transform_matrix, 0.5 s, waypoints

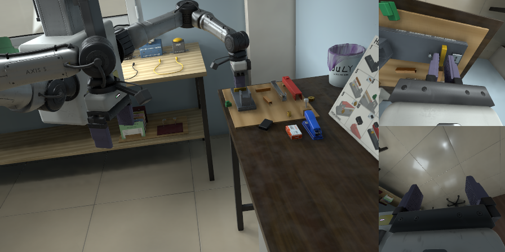R 379 -423 275, 0 0 -100, 0 -100 0, 94. L 471 382 60, 0 0 -100, -37 93 0, 16. Base. Camera 837 -1093 669, -34 82 -46, 94 32 -12
right matrix: 1.000 -0.001 0.002 0.379 -0.001 -1.000 0.001 -0.423 0.002 -0.001 -1.000 0.275; gripper: 0.094
left matrix: -0.929 -0.371 0.001 0.471 -0.371 0.929 0.001 0.382 -0.001 0.000 -1.000 0.060; gripper: 0.016
base: 0.000 0.000 0.000

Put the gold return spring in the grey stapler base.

right matrix: 1.000 -0.001 0.002 0.380 -0.001 -1.000 0.001 -0.423 0.002 -0.001 -1.000 0.275
left matrix: -0.977 -0.212 0.002 0.541 -0.212 0.977 0.001 0.325 -0.002 0.000 -1.000 0.097; gripper: 0.037
